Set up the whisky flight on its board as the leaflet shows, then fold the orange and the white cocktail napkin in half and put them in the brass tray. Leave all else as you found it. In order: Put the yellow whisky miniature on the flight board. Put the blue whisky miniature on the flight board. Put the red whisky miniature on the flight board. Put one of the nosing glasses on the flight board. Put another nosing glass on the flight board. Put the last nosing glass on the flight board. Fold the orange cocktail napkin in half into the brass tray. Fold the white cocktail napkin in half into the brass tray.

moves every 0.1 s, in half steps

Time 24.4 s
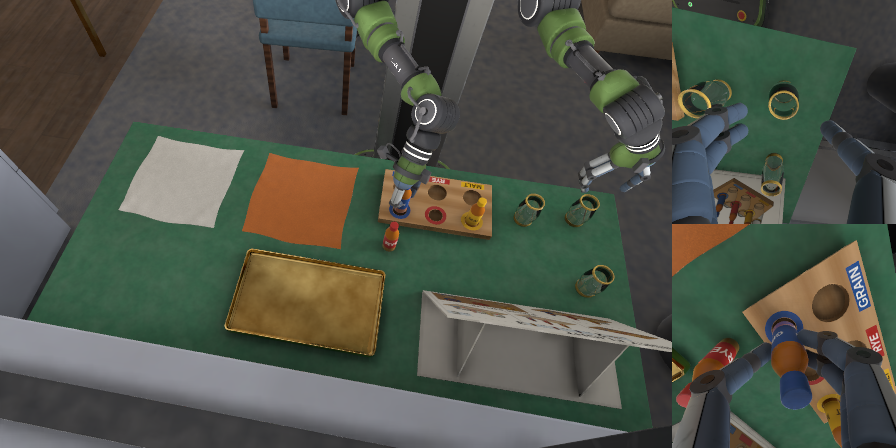C560 R541729397502600503557497582023t500482645i512521646m488522646e513656487 L653712395499600500600501492074t500546646i512456647m488456647e617656481

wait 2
R499500503
R497504502
R497508502
R498510501
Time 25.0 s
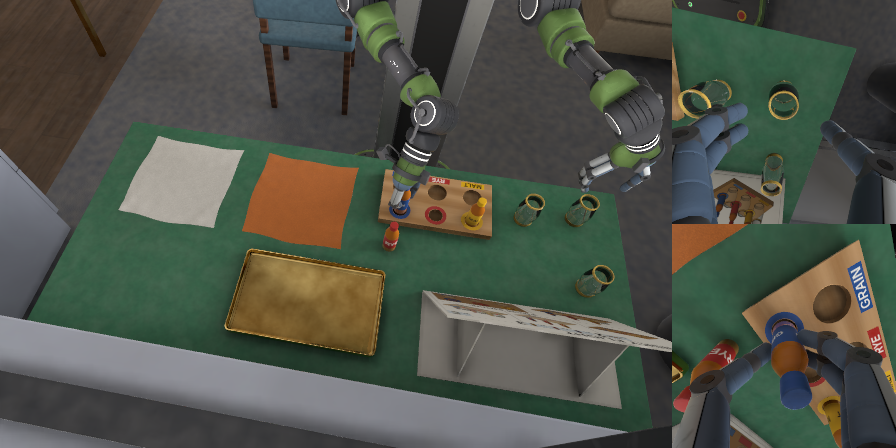C560 R540730397502600503557496582023t500482645i512521646m488522646e513656486 L653712395499600500600501492074t500546646i512456647m488456647e617656481

R499512503500502500500
R501512502
R499512503
R499510503
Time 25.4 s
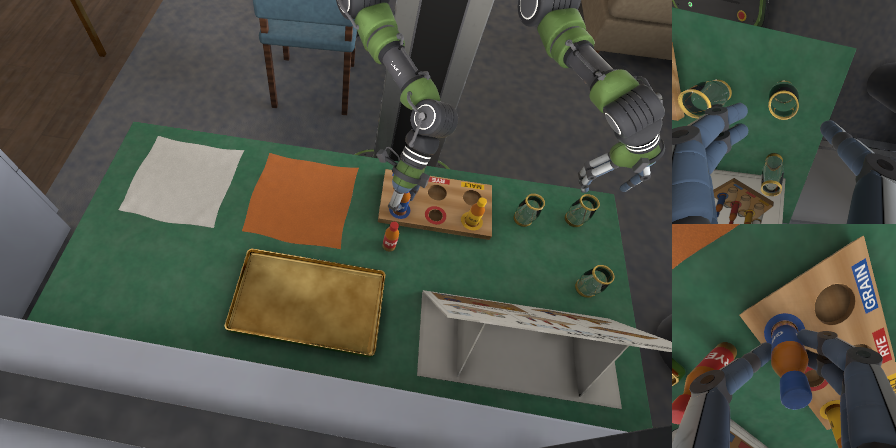C560 R540733397502600503558496582023t500482645i512521646m488522646e513656486 L653712395499600500600501492074t500546646i512456647m488456647e617656481

R499510503
R498510501
R499508503
hold
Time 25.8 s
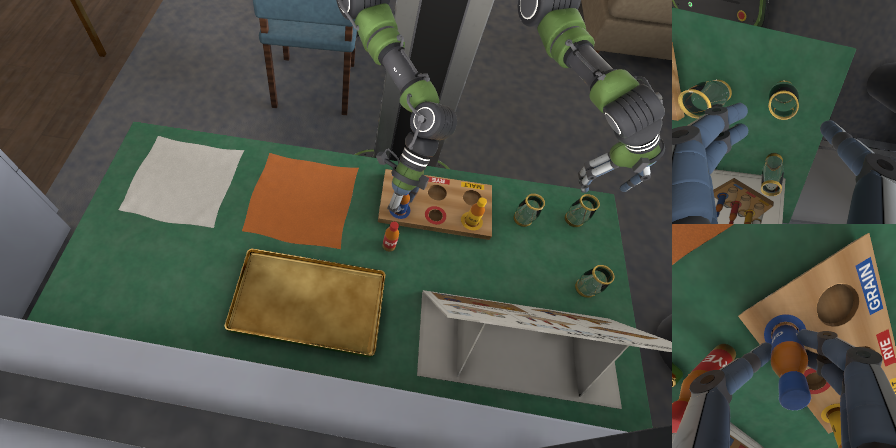C560 R540734397502600503558497582022t500482645i512521646m488522646e514656485 L653712395499600500600501492074t500546646i512456647m488456647e617656481

R499504503
R499498503
hold
hold
